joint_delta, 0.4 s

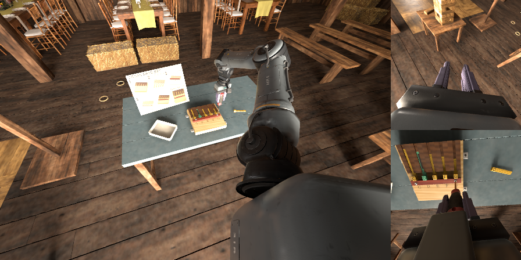R joints 40 106 -80 63 -59 28 112, 136 -823 196, 1 1 -100, -83 -56 -1, 33. L joints 98 109 -131 75 -14 39 -119, 336 724 170, 76 -21 -62, -27 -96 0, 30. Torso joints 545. Head -80 53. Camera 173 -73 820, 11 -59 -80, -98 -18 0

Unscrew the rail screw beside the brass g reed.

R443505521520540509294468 L498500504499498501499500
